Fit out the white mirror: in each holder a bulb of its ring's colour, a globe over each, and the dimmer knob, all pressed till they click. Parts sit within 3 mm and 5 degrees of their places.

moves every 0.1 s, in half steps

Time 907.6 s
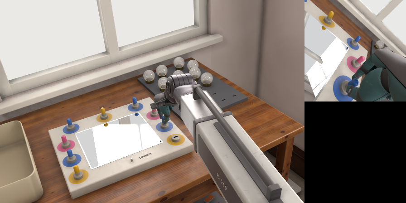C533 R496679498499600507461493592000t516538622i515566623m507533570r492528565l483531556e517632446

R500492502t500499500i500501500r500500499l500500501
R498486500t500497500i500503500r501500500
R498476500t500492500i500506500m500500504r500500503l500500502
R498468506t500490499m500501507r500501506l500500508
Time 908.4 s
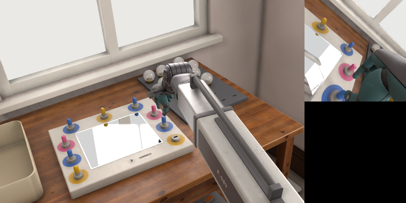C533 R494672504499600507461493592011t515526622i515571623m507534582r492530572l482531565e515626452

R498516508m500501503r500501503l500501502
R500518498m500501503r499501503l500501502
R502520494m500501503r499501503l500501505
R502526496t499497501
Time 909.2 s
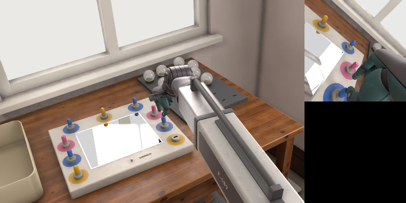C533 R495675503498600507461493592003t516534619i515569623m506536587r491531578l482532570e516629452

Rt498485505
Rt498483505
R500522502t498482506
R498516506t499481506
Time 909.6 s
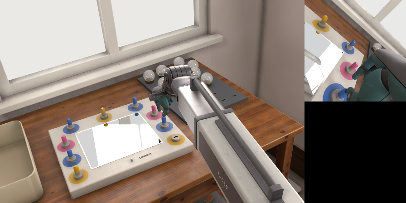C533 R495675503498600507461493592005t515532619i515569623m506536587r491531578l482532570e516628452

R496510508t499480506
R496500508t499480504
R500490508t499482503
R511480517
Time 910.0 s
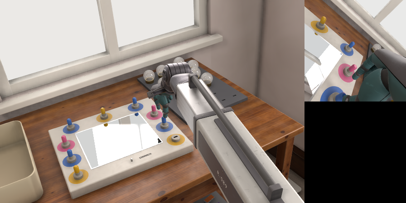C533 R494673505499600506461494592022t514515625i515569623m506536587r491531578l482532570e515627454

R527470527500498500500t501507498
R544476544t501513497
R557488559498498498500t501512498
R564496569498496498500
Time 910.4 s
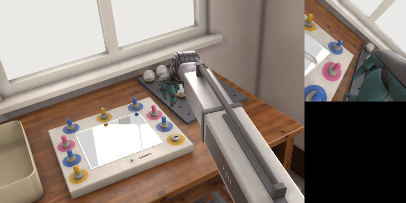C533 R503669514499600506459495591014t515523622i515569623m506536587r491531578l482532570e522622463

R568500574496496500500
R570504576496496500500
R570504576496496498500
R570506574496496498500
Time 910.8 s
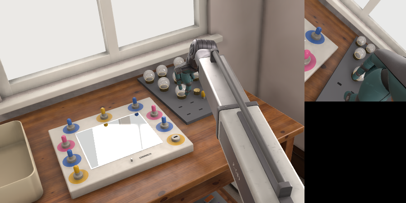C533 R518669530500600502456498590012t515526622i515569623m506536587r491531578l482532570e535622480

R570506572498496500500
R565510567498498500500
R557514559498498498500
R544520546
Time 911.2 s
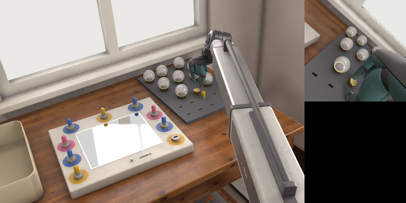C533 R532671544500600500454500589012t515526622i515569623m506536587r491531578l482532570e548623496

R532524534
R517522519
R508518508
R500510502
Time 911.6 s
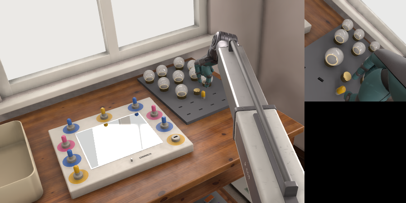C533 R537676549500600500454500589012t515526622i515569623m506536587r491531578l482532570e552627501

hold
hold
hold
R498512500
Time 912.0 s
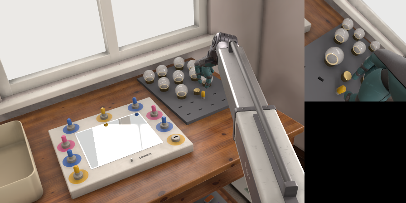C533 R537676549500600500454500589012t515526622i515569623m506536587r491531578l482532570e552627501

R498524500
R498534498
R498536498
R498534500
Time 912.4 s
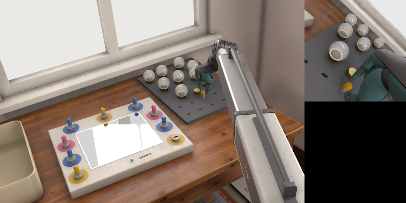C533 R537684549500600500454500589012t515526622i515569623m506536587r491531578l482532570e552633500

R498524500t500502499
R498516500t500506500i500497500
R498510500t500505500
Rt500505500i500496500
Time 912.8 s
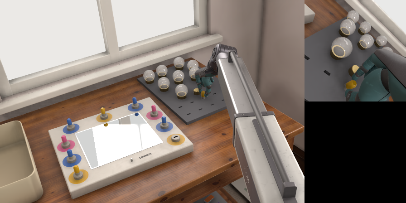C533 R537687549500600500454500589006t515531622i515566623m506536587r491531578l482532570e552636500

Rt500505500i500496500
Rt500505500i501495499
Rt500504500i501495499
Rt500500499i500502500
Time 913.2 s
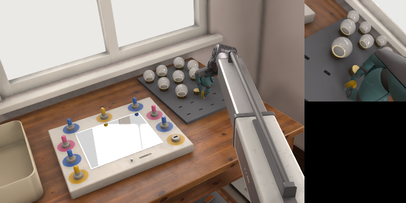C533 R537687549500600500454500589000t515534623i516562622m506536587r491531578l482532570e552636500

R498500500t501505498i500498500m500500499
Rt501510496i501492499m500499496r501499496l501500497
R498502500t501512495i502487497m500498496l502499496
Rm500498496r500499496
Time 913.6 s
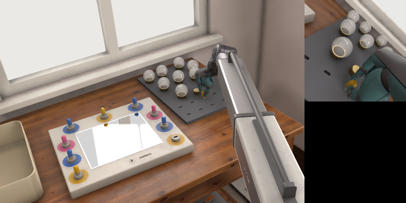C533 R537687549500600500454500589000t516536621i516562622m506535583r492531575l483531566e552637500

Rt501512496i502486497m500498496r500499496l502500496
Rm500499496r500499496l501499496
Rm500499496r500499496l501499496
R498498500t501514495i501489497m501499496r500499496l500499496
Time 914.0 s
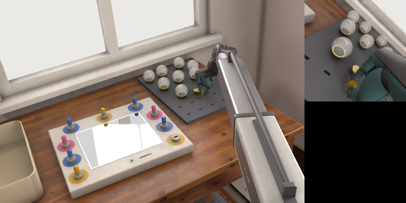C533 R537687549500600500454500589000t515536622i517561622m506533578r492529571l484530561e552637500

R498492498m501499496r500499496
R498484498m500499496r500499496l500500498
R496468494m500499496r500499496l501501498
R491454485
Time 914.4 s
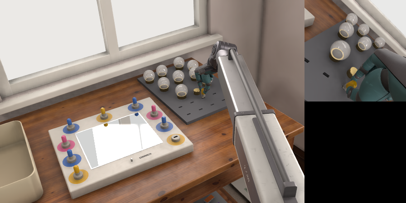C533 R537682548500600500454500589000t515536622i516561622m507532573r492528567l484531558e552634500

R482444465t502514495m500500497r500500497l500501499
R473444444500502500500
R464452424
R455466411500502500500m500501498r500501497
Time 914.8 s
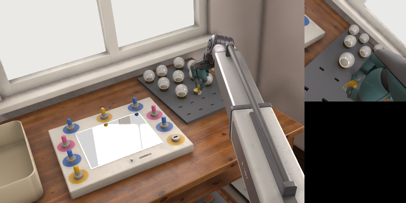C533 R532673537500600501455500589000t515535622i516561622m507532571r492528565l483531557e547624489

R451478405500504500500
R453486401498504500500
R451490401498504500500
R451492403
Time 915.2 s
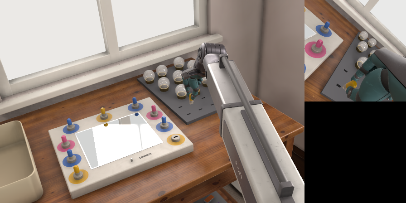C533 R520669514500600501458499591000t515535622i516561622m507533570r492529564l483531556e538621467

R451490403498504500500
R453492403
R453496403498502500500
R453502405500502500500
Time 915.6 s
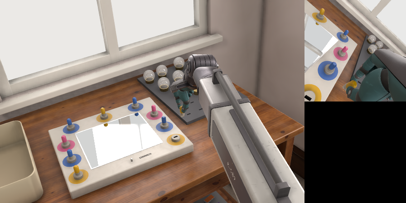C533 R511667493500600501460500592000t515535622i516561622m507533570r492529564l483531556e530620446

R458514418500502500500
R465524434
R478532459
R487532477
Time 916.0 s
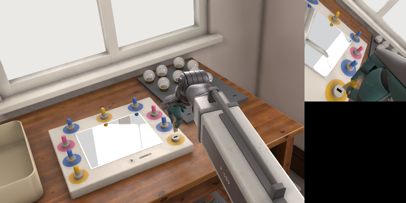C533 R504672480500600501461499592000t515535622i516561622m507533570r492529564l483531556e524624432

R494524492
R498514498
hold
R500502502
hold
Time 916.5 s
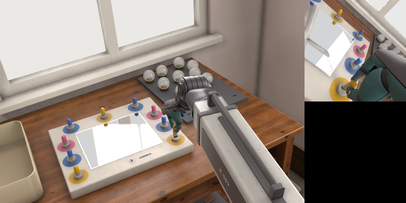C533 R504675480500600501461500592000t515535622i516561622m507533570r492529564l483531556e524627431

hold
R498502502498500500500
R496502502496500500500
R498502502
R498502502
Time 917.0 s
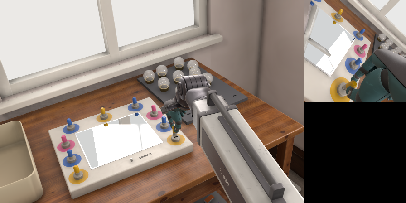C533 R504675480500600499461501592000t515535622i516561622m507533570r492529564l483531556e524627432

R500504502
R500506502
R500506504
R498506504
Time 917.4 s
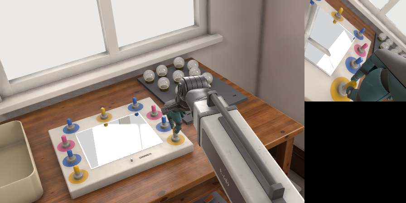C533 R504676480500600499461501592000t515535622i516561622m507533570r492529564l483531556e524628432

R498506502
R498506500
hold
hold
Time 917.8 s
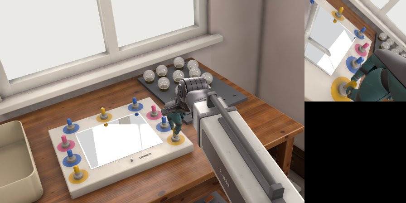C533 R504677480500600499461501592000t515535622i516561622m507533570r492529564l483531556e524629432

hold
R500504500
R498506500t502511496i501492498
R498506500t501504499i501497500r500500499
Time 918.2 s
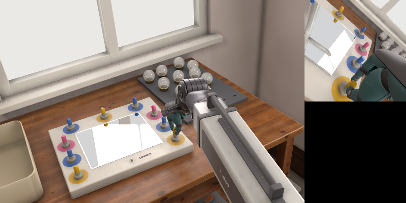C533 R504678480500600499461501592000t515535622i516561622m507533570r492529564l483531556e524629432

R498506502t500499500i500501500r500500501l501500500
R500502502r499500500l500500499
R500498500t500499500r500500499l499500500
R498494500i500501500r500500499l500500501
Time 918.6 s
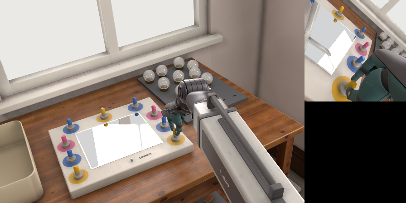C533 R504678480500600499461501592000t515533622i516562622m507533570r492529564l482531556e524629432

R498488502t500497499i499503500l500500501
R498478502t500493500i499507501m500500504r500500503l501500504
R498472506t500493500m500501505r500499506l500500505
R493478518m499502511r499501509l500500509
